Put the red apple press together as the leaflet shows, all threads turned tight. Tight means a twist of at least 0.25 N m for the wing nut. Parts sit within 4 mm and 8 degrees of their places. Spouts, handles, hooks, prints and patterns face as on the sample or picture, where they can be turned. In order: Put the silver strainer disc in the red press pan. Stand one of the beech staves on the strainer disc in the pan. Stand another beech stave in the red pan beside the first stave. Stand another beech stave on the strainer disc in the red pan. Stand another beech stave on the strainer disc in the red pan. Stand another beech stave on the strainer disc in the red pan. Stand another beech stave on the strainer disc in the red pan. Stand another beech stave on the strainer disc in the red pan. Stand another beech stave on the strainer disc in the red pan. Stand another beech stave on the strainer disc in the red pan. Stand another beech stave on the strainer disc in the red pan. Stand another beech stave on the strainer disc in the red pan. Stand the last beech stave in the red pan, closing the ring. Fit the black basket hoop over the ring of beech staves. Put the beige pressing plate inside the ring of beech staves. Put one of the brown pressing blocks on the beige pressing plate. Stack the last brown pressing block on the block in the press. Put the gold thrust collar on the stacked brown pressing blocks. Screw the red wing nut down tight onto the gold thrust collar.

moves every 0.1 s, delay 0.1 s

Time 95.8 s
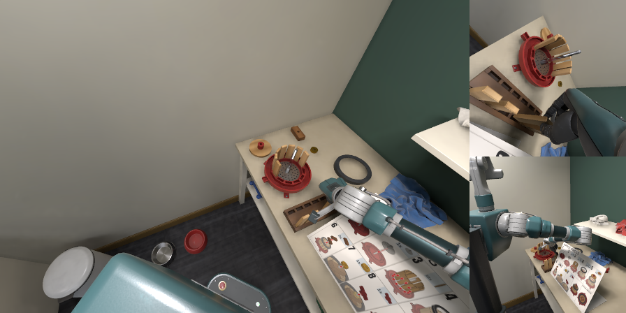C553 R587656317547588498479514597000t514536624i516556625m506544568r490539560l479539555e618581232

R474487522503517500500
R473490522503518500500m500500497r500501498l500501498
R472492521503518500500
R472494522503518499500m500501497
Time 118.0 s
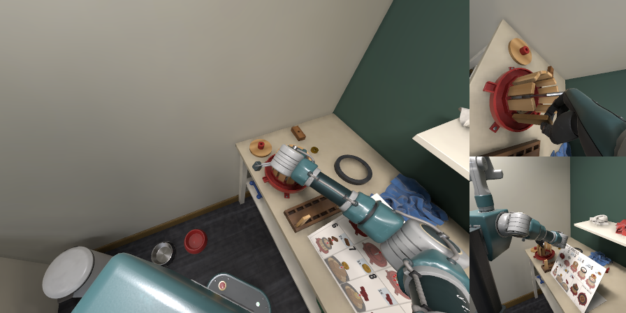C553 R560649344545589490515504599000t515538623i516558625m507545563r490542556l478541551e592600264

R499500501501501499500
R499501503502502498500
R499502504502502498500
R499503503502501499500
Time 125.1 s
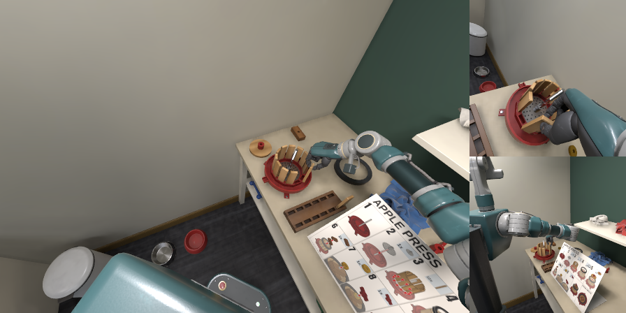C553 R577650350497600501422497563000t515537624i516557625m507544565r490541558l479540552e607585256

hold
hold
R496500501501501499500m500501499r500501499
R494500503502503499500
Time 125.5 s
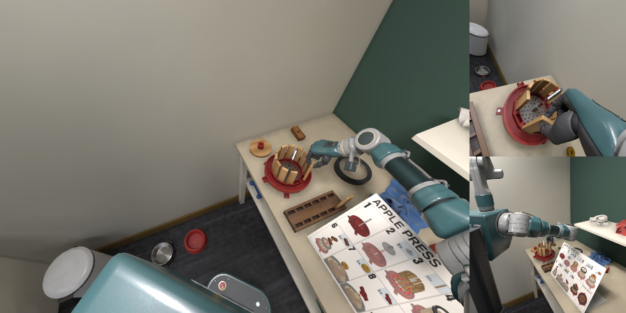C553 R578650351496600501421496562000t515537624i516557625m507545563r490541557l478541552e606585258

R494500503502503499500e500500500
R496501501502503500500e501499500
R497502500
R498504499
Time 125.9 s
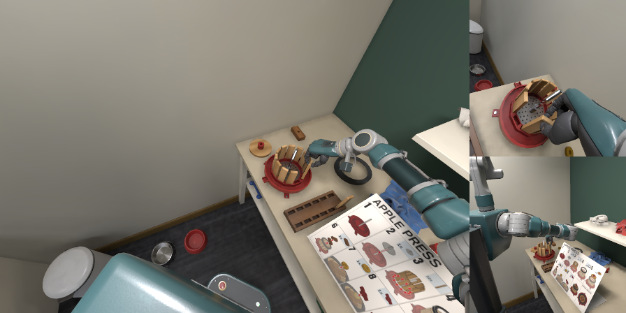C553 R576650352497600504424495564000t515537624i516557625m507545562r490542556l478541551e606585258

R498506500
R498508500
R498509500
R499509499
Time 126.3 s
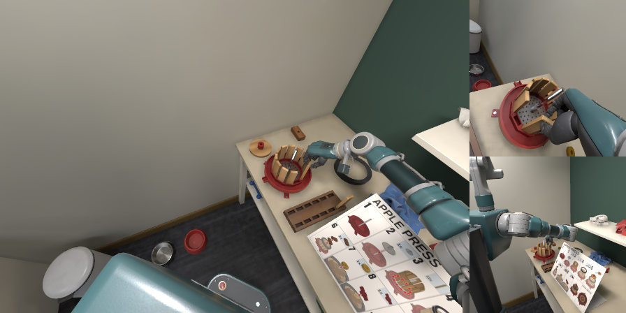C553 R576653352497600504424495565000t515537624i516557625m507545562r490542556l478541551e605586258

R499509499
R498508499
R498504499
R499501499
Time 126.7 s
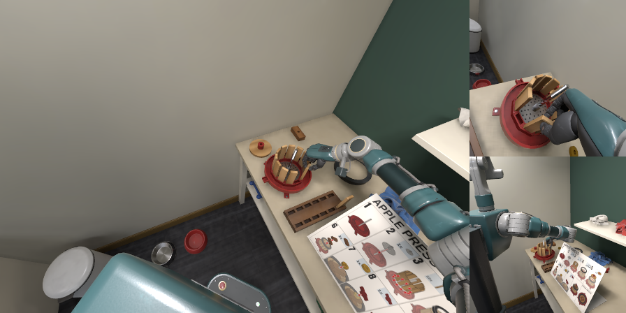C553 R576657352497600504424495565000t515537623i516557625m507545562r490542556l478541551e604588258

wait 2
Rt501509497i501491497r500501499
R499500499t500503499i500497499r500501500
Rt500499500i500501500r500499500
R499499499t500499500i500501500r500499500
R499498499t500498500i500502500
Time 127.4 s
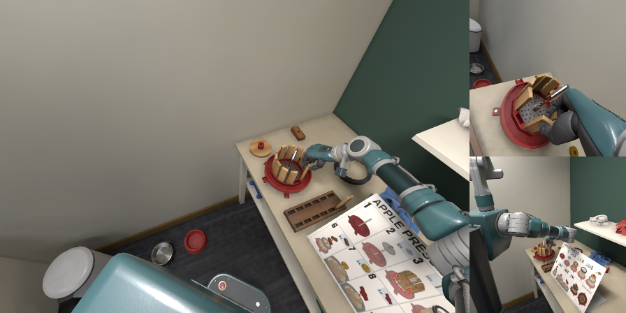C553 R576657353497600505424495565001t515536624i516558625m507545562r490542556l478541551e604588259

R498495499t500498500i500502500
R498488499t500494500i499506500m500500502r500500502l500499501
R500481498500501499500t500491500i499510500m500497504r500499504l500499504
R505479494499503498500t500491500m500500505l500499503
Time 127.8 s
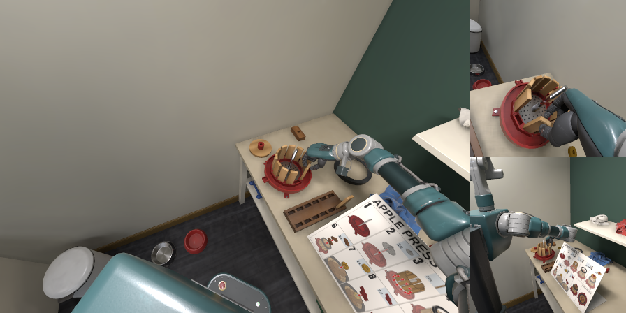C553 R576654352497600505424495565007t515532624i516562625m507545563r490541557l478541552e605587258

R511482488497505497500m500500505r500499506l501499506
R520484480495509496500i500502500m500500504e517482484
R528487473493512494500t500499501m500500502r500500504
R534490468492513493500m499498504r500500502l500500502
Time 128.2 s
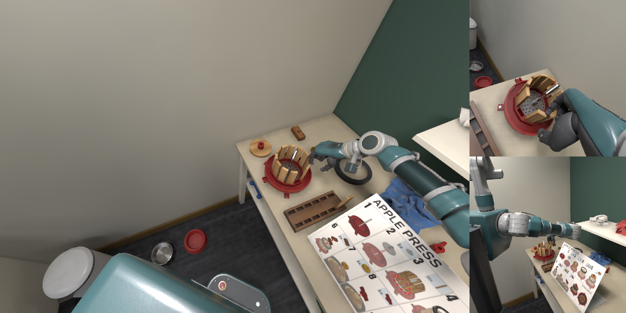C553 R585646345504600498432504573018t515524624i515569625m507544569r490540564l479540558e612579251

R535495466491514493500m499499504r500500502
R535504467490515494500
R533512469490515494500m500500502
R530519471490514495500m500501502e505496488
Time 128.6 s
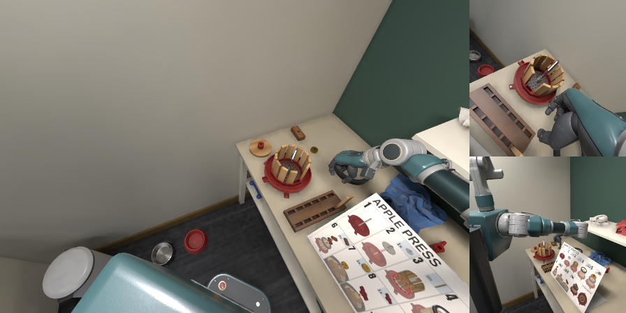C553 R600647331510598483449520584017t515524625i515570625m506543573r490540566l478540559e617575241

R527522474490512495500
R522519481492510496500
R514515486495507497500
R506508492497504499500
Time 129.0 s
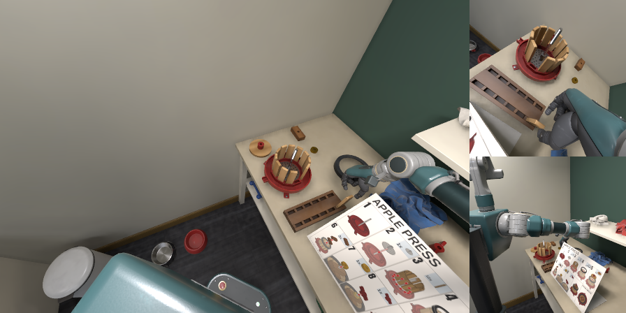C553 R609655322512595471463532588018t515524625i515570625m506543574r490540566l478540559e618575239

hold
R498500500500500500500
R499499500
R499500500t500504500i500498500
R499505499t500506500i500496500
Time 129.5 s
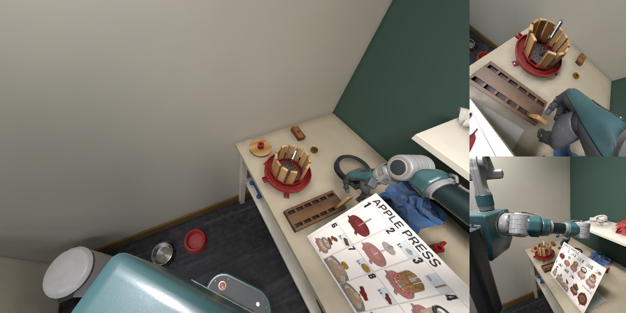C553 R610656322512595470464532588017t515524625i515570625m506543574r490540566l478540559e618575239

R498512500t500506500i500496500
R498516500t500505500i500496500
R498515500t500505500i500496500
R499511499t500505500i500496500
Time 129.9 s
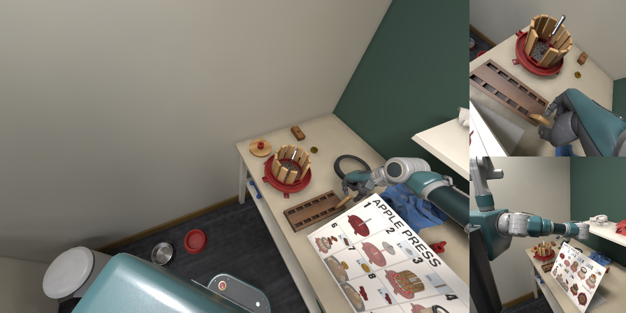C553 R610660322511595470464532588010t515530625i515566625m506544574r490540566l478540559e617577240

R499507499t500505500i500495500
Rt500505500i500495500
Rt500505500i500495500
R498499499
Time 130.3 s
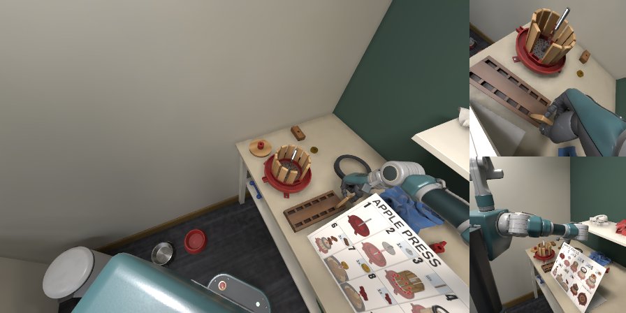C553 R610664322512595470464532588002t515536625i516561626m506544574r490540566l478540559e616579240

Rt501506498i501495498m500500499
Rt501511496i502490496m500500497r500500497l500500498
R499498499t501515494i502486494l501500497
R499491500t501513495i502486495m500500497r500500497
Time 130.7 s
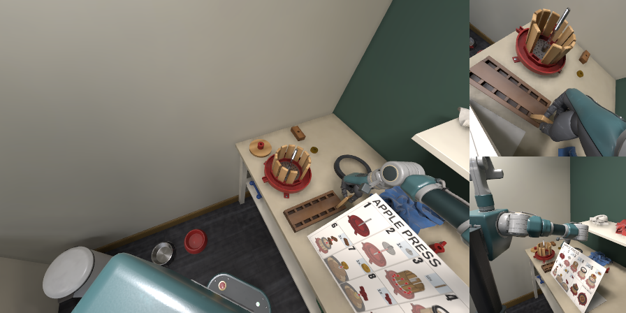C553 R610664322512595470464532588000t515538625i516560625m506544574r490540565l478540559e616579240

R498483500t501514495m500500497r500500497l501501498
R494480502501500500500m500500497r500500497l501500498
R489482504502500500500m500500497l500500498
R479482510504500501500m500500497r500500497l500500498e501494503
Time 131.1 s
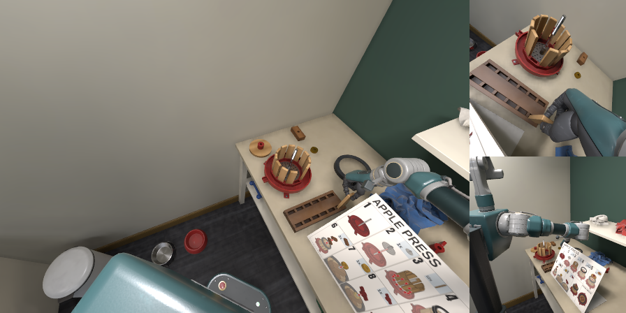C553 R609658322511595471464531588000t515539624i516559625m506544569r490540561l479540555e618576239

R469481516506500502500e500495506
R460482521508499503500m500500497r500501497l500501498e498498509
R456486523508500504500e496501510
R455491524509500504500m500500497l500501498
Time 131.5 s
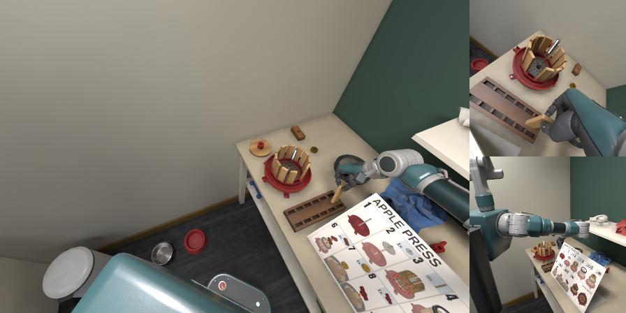C553 R598652328509597478463524590000t515539624i516559625m506544567r490540558l479540553e617575241

R454496524509500503500
R454499523508500503500m500501498r499501499
R457499522508500503500
R466500517506500503500
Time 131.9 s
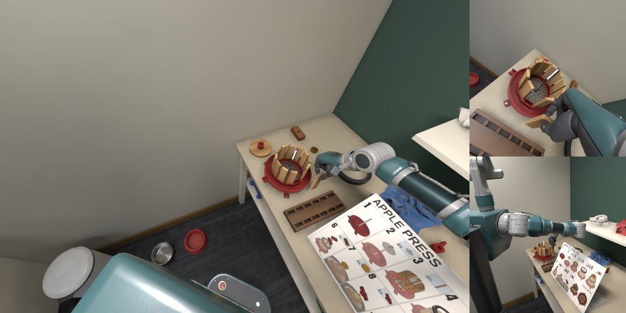C553 R580650339504599490463511592000t515539624i516559625m506545564r490541557l478541552e614578247

R476499512505500502500m500500499r500502499l500501499
R487499506
hold
hold
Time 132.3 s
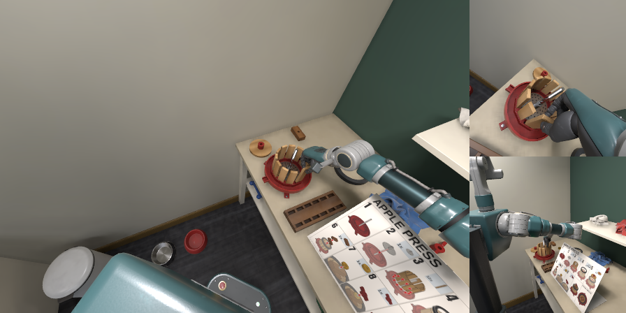C553 R569650345501600496462504593000t515539624i516559625m506545563r490543556l478542551e612581251

hold
R499501502499501500500
R498502504497502500500
R497502505496502499500
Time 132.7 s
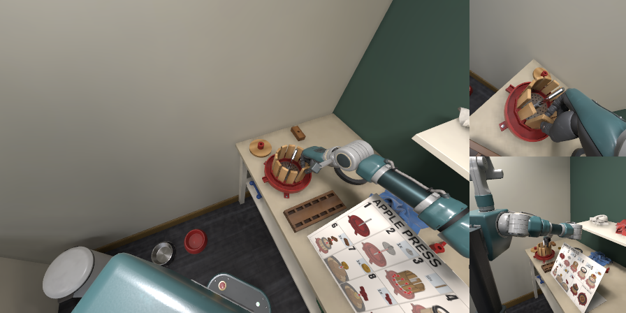C553 R570650345501600496463504593000t515539624i516559625m506545563r490543556l478542551e611581252

R497502503497502499500
R498503501
R499504500
R499506499
